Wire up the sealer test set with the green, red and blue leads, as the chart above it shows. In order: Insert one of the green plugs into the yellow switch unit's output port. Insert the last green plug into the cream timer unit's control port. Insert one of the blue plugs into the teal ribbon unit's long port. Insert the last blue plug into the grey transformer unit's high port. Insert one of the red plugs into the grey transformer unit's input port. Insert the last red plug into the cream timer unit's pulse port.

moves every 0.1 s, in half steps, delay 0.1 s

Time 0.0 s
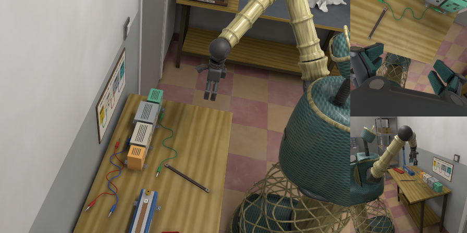C546 R569788574499600500517500599112e647690656

hold
B501500505
B502500519
R498500498 B504500536
R496502494 B506500551
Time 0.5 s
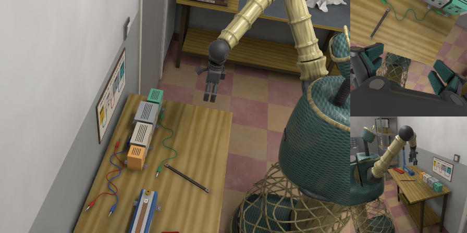C546 R568788571499600500514500599112e644690655

B507500561
B507500564
B507500560
B506500551
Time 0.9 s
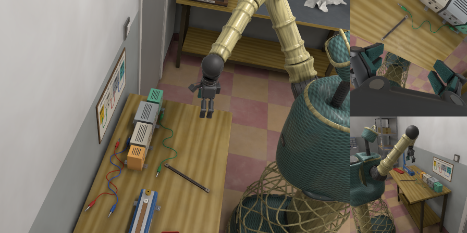C546 R560789544500600500495500600112e622690642

B504500536
B502500518
R504498504
hold
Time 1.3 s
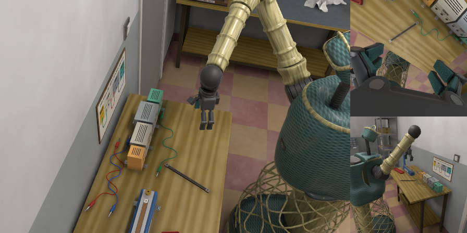C546 R558789530500600500486500599112e608690632

hold
hold
hold
hold
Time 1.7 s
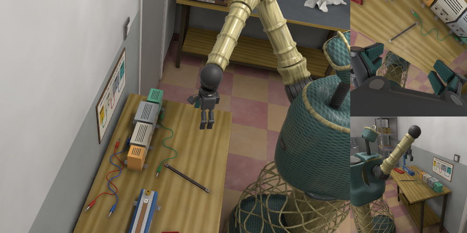C546 R558788531499600500486500599112e608690633

hold
hold
R492514497500492500497
R482532499500484500487
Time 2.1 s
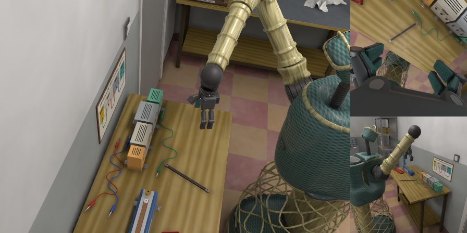C546 R558789531499600500485500599112e608690633

R464560499502472498500
R450582498502458500490e430552492
R442598495500450500500e418566493
R440604495498448500489e420570492
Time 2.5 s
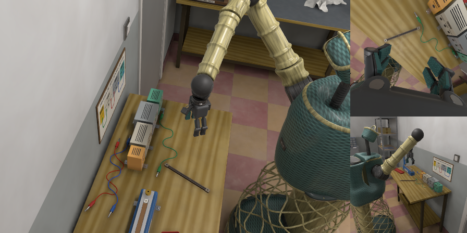C546 R549803530500600501461499592088e598697631

R438604495498446500500e425572488
R438606495500446502489e427576486
R438606495500446502500e431578486
R438606497500446502489e435580485
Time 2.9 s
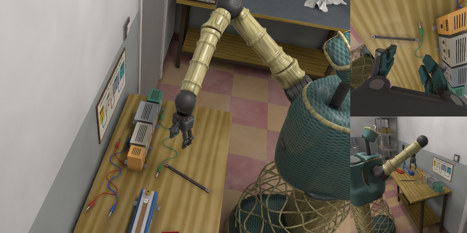C546 R536826530501600501428500570066e581713629

R436604497498444502500e441580483
R438604495498446502494e445580482
R446596494500456502500e453574480
R458584495500466502500e463562481
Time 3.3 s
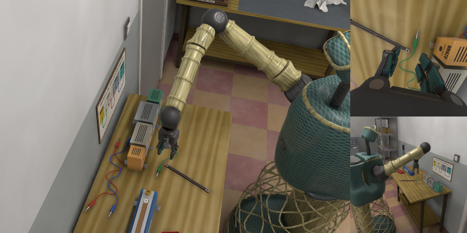C546 R522849529501600500407501537049e568731625

R476558498500480502500e477540488
R490532499
R498512500
hold
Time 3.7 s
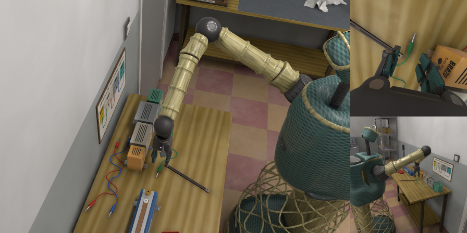C546 R518860529500600500403500525049e562741622

hold
hold
hold
R499510490500500500493
R495524482500500500479
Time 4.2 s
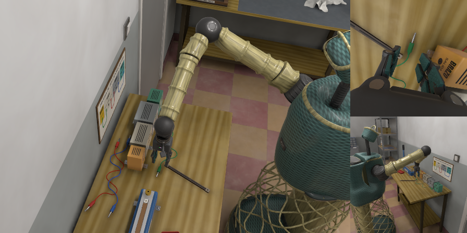C546 R518860528500600500403500525049e562741622

R492544473
R490556471e477536466
R493550481e482534476
R498538494e489522487
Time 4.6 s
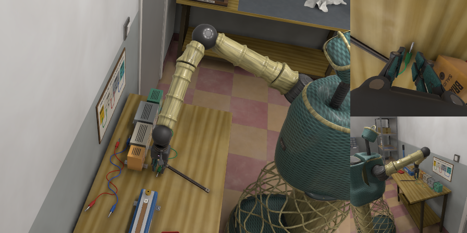C546 R516870523500600500403500525028e558746615

R500520500e494510496
R502510500e498506500
R500504498
hold
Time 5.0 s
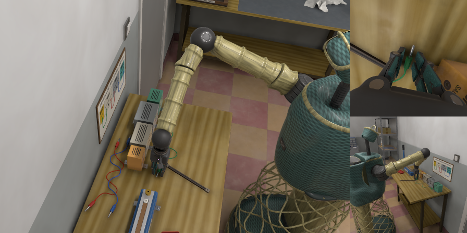C546 R516874523500600500403500525028e556749614

hold
R500502498500500500497
R500500498500500500490
R500500500500500500475
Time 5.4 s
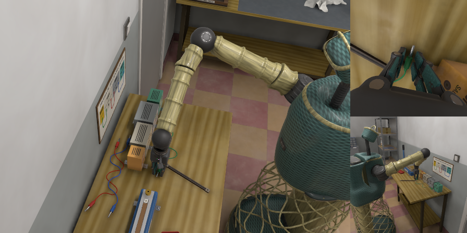C546 R516874523500600500403500525021e556749614

R500500500
hold
R498500500
R492500499
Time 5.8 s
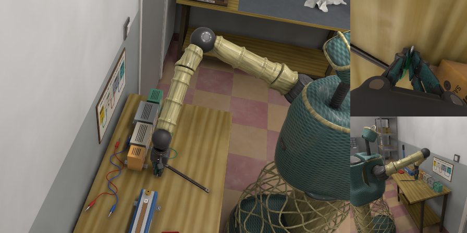C546 R516874523500600500403500525013e556749614

R484500501
R480500500
R480500500500500500512
R488500499
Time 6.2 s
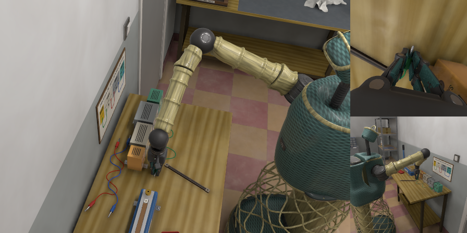C546 R513874523500600500403500525013e556750613

hold
hold
R502500502
R503500510
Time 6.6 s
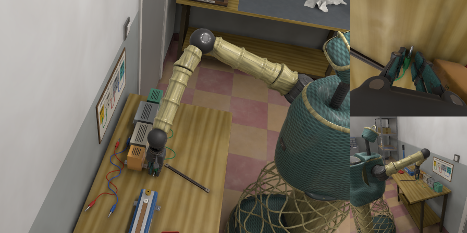C546 R511874523500600500403500525025e556750613

R506500521
R508500527e506500527
R506500527
R505500516
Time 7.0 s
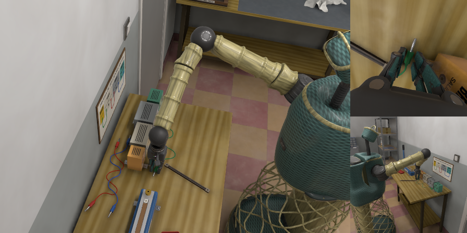C546 R512874527500600500403500525025e557750616

hold
hold
hold
R500500500500500500474
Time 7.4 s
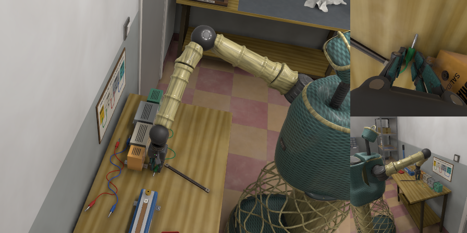C546 R513874529500600500403500525025e557749618

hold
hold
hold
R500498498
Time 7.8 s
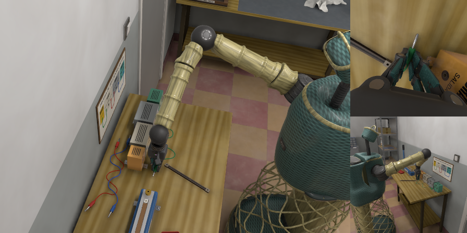C546 R513874529500600500403500525013e557749618

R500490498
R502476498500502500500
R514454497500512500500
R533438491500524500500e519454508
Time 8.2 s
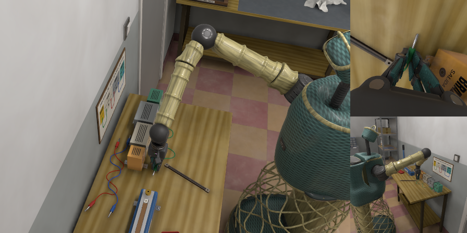C546 R513870528500600500404500527013e558748619

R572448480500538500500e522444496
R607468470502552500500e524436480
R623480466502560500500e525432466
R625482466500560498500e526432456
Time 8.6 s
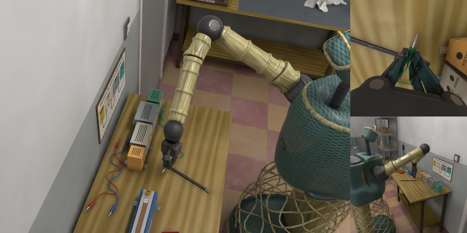C546 R531861524499600500417499556013e563736617

R627484468500560498500e526432450
R617486471500560498500e526436446
R559494485500560498500e519458461
R490504503500560498500e507484485
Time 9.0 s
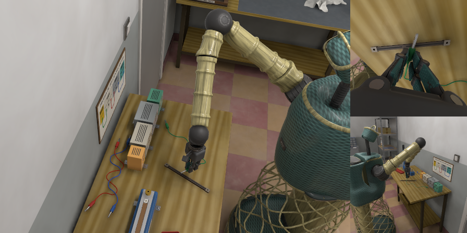C546 R556858518499600500449499586013e569721606

R428512522498560498500e495510508
R391516533498560500500e487522515
R377516536500558502500e483528513
R381516533502554502500e484528505
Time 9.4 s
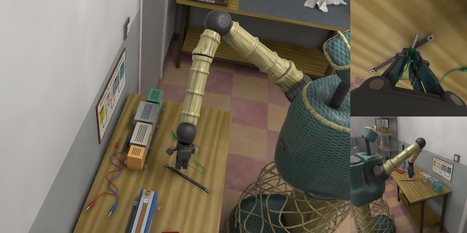C546 R539860523501600500492500600013e568721606

R402514526502540502500e484528501
R422512520500522502500
R451508510500508502500
R476504504500502502500
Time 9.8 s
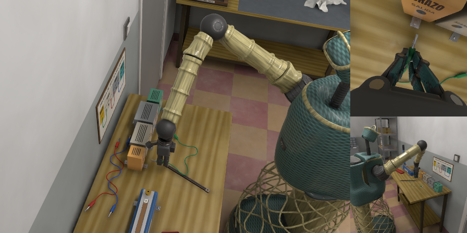C546 R519863528501600500518500598013e565728608

R490500501
hold
hold
hold
hold
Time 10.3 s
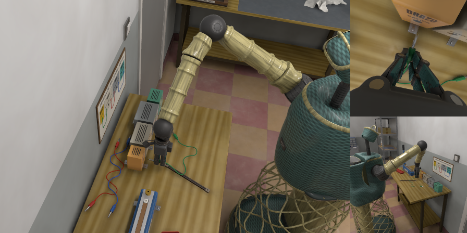C546 R517864528500600500518500598013e564729608

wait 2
R494498496
R488498495
R480500494
R476500496
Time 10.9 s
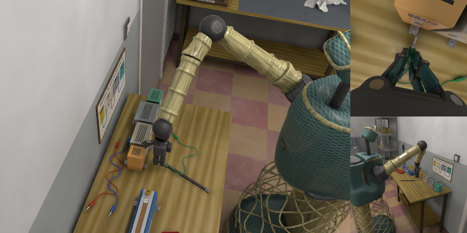C546 R516863528500600500518500598013e564729607

R478500498
R480500500
R480498502
R476500502
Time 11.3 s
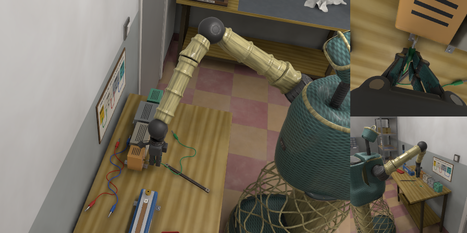C546 R511864528500600500518500598013e563731606

R476500504
R476500504
R476500504
R474500504
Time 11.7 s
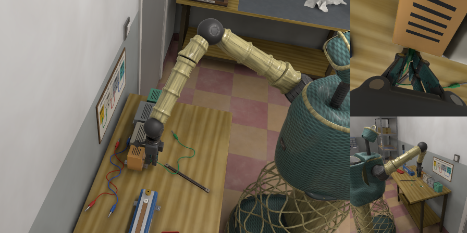C546 R507863528500600500518500598013e562733606

R480500502
R482500503
R480500502
hold
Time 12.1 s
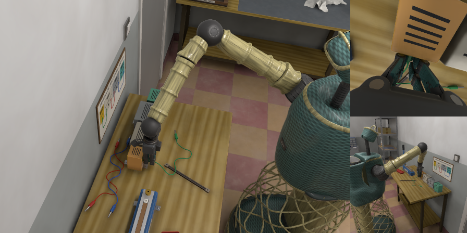C546 R505863529501600500518500598013e561734606

hold
R490500501
R498500502
R502500502
R506498500
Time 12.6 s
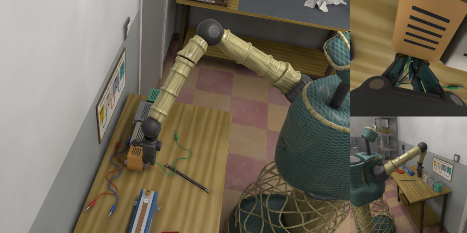C546 R505863529501600500518500598013e561734606

hold
hold
R502498500500500500500
hold
hold
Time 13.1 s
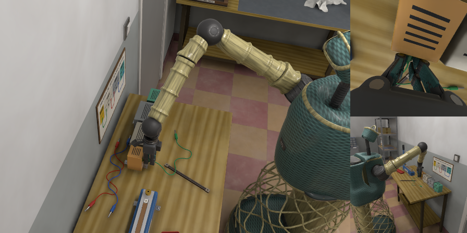C546 R505863529500600499518501598013e561733606

hold
R500500500
hold
hold
hold
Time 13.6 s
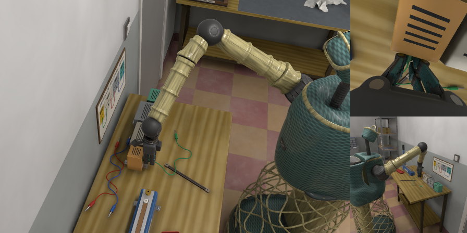C546 R505863529500600499518501598013e561733606

R502498500500500500519
hold
R504498500502502500500
hold
hold
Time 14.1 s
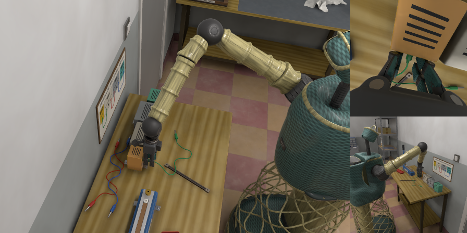C546 R505863529500600500518500598032e562733606

hold
R500498500
R502488498
R508472499
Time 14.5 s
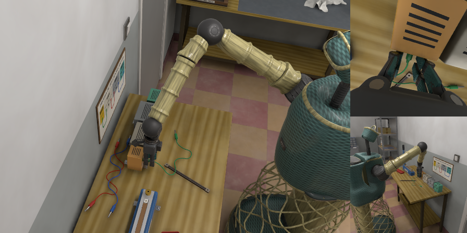C546 R505863529500600500518500598032e562733606

R514448501500504500500
R523432514500516500505e532452523
R544446550500544500500e545438540
R563470589500570500509e558428549
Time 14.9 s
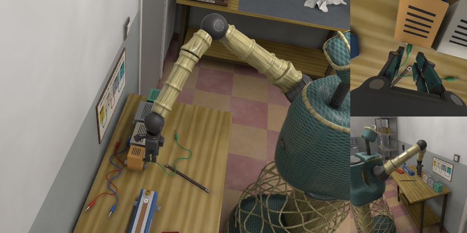C546 R508853530500600500523500597032e566725608

R572486608500582500500e564426547
R573496610500586500505e565432539
R574504608500586500500e564436531
R572512606502584500503e559444519
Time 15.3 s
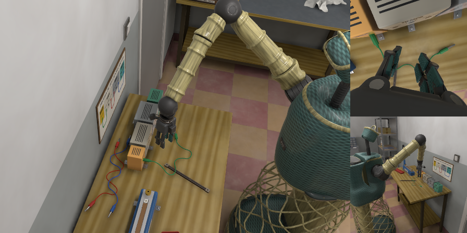C546 R521849548500600500567501575045e580710618

R566526600502578498500e542458501
R556540581500564498500e521474490
R530540547502536500500e499494484
R511532517e487506483
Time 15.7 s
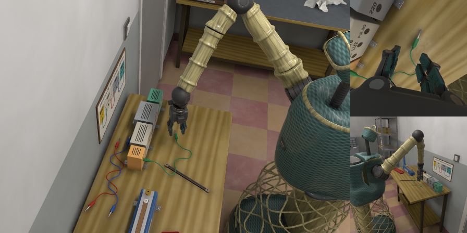C546 R537855572500600499598501519050e589700620

Re489508489
R500504500
hold
hold
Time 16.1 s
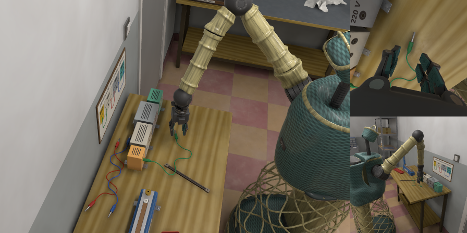C546 R538859574499600500599501514050e587701618

hold
R500514498498500498493
R500530500498498498481
R500550502
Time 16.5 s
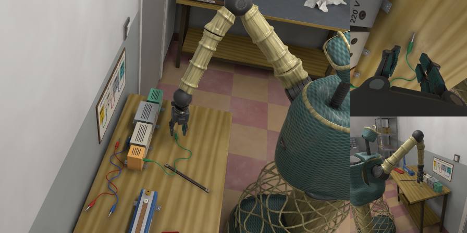C546 R538860574500600500599500514047e587702618

R500560500500498500500
R500554498
R500536498
R500520500
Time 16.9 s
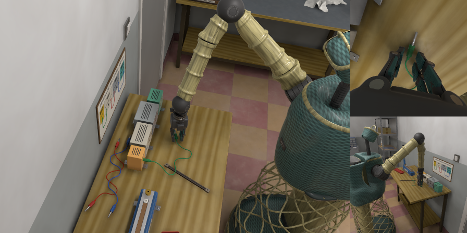C546 R538872574501600500599499516031e579708613

R502510500
hold
hold
R500502500500500500469
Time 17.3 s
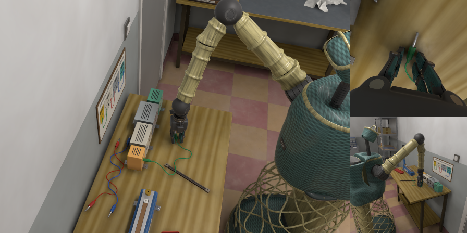C546 R538874574500600500599500516031e578710611

hold
hold
R502502498
hold
